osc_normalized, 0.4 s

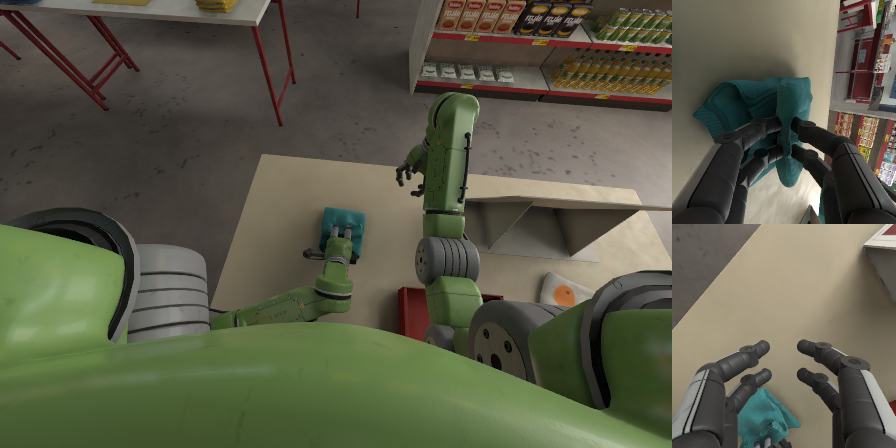R 524 -181 109, 0 4 -100, -64 -77 -3, 30, tips 19 -23 147, 18 23 147, -18 23 146, -18 -23 147. L 356 22 48, 78 0 -62, 62 -5 78, 3, tips 18 11 148, 18 -8 145, -18 -7 145, -18 13 147. Base. Camera 92 7 690, 42 5 -91, 11 -99 0

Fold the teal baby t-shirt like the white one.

[0.000, 0.000, 0.000, 0.000, 0.000, 0.000, 0.53, 0.000, 0.000, 0.000, 0.000, 0.000, 0.000, 0.000, 0.000, 0.000, 0.000, 0.000, 0.000, -0.027, 0.001, 0.002, -0.002, 0.029, 0.000, 1.00, -0.001, 0.114, 0.042, 0.000, -0.137, 0.062, 0.000, -0.144, 0.065, 0.000, 0.124, 0.056, 0.000, 0.000, 0.000]
